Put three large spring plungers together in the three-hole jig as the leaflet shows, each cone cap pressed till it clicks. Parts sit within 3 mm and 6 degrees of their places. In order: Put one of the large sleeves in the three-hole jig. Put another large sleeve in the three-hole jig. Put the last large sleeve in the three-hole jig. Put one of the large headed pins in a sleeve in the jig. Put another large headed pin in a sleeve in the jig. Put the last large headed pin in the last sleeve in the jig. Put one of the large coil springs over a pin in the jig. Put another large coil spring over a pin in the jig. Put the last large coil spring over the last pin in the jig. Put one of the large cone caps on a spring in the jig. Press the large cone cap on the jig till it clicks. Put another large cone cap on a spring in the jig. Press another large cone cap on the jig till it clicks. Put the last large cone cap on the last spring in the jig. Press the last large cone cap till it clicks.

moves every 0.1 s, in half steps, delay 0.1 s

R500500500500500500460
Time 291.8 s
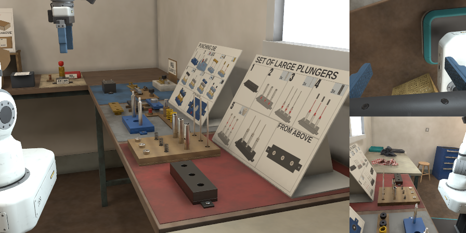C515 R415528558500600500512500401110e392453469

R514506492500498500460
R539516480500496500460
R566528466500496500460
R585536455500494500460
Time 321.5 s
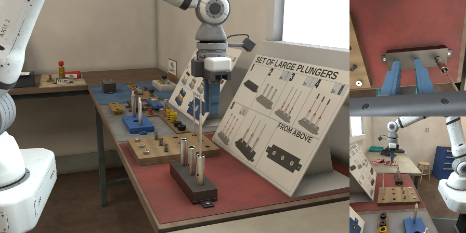C515 R521557476500600500530500405020e435463468

R493498619
R493498619
R494498617
R493498616
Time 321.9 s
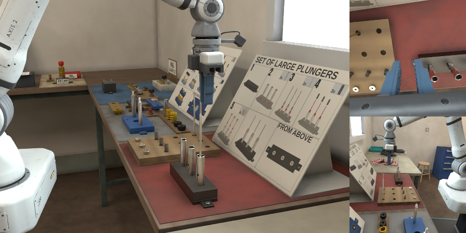C515 R519557500500600499530499405020e435464476

R494498617
R494498614
R494500596
R496500571
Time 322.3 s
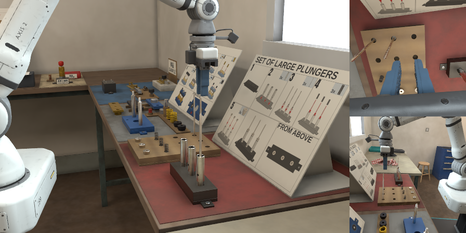C515 R518556524500600499530500405020e438467485

R497498538
hold
hold
hold
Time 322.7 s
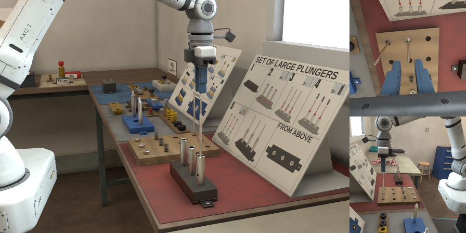C515 R518556531500600500530500405020e439469490

hold
hold
R500518500
R500536500
R500550500
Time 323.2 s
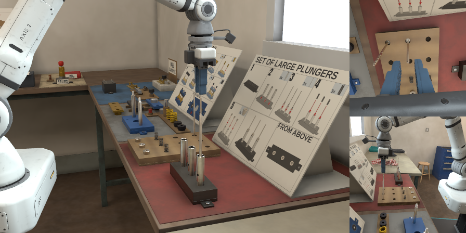C515 R518559531500600500530500405020e439469490

R500550500
R498542499
R500528500
R500514500
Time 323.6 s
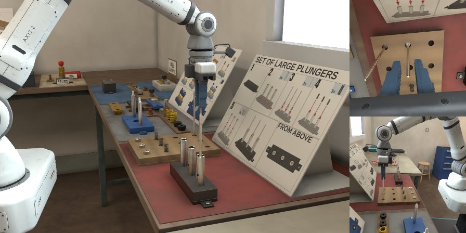C515 R518568531500600500530500405020e442471491

hold
hold
R498498499500498500480
hold
